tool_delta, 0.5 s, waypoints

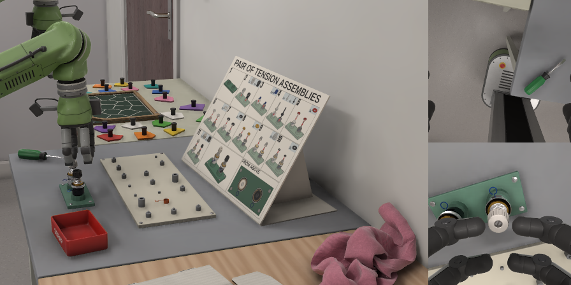R -271 521 1376, 7 100 1, -8 0 100, 22, tips 19 -19 131, 18 18 131, -18 14 130, -18 -14 130. L -401 386 1689, -1 100 0, 48 0 -88, 126, tips 18 74 147, 18 -74 147, -18 -74 147, -18 74 147. Base. Camera 587, 1 32 95, 100 -2 0

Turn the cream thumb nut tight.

R510516500491500376499t500501499i500500499m500503500r500497500 L500500500500500501500 B500500500
